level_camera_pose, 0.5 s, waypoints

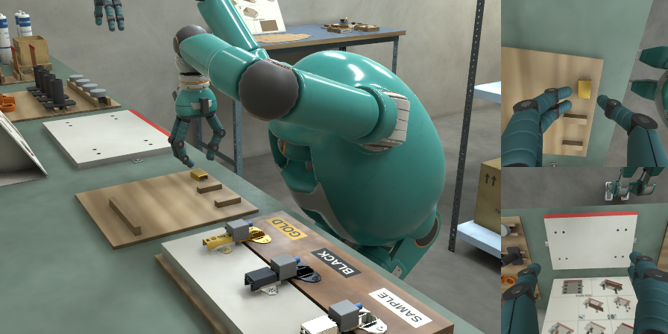R -369 156 1493, 0 100 0, 51 0 -86, 126, tips 0 -75 146, 12 74 147, -12 74 147. L -116 397 1133, 1 100 0, 83 0 56, 36, tips 0 27 145, 12 -26 146, -12 -26 147. Base. Camera 447, -1 35 94, 100 2 0
R408539623500600500551500414126t500500500i500500500m500500500 L471599533501600500583500556036t500500500i500500500m500500500 B500500500

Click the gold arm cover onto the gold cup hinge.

L471607534501600500583499556036
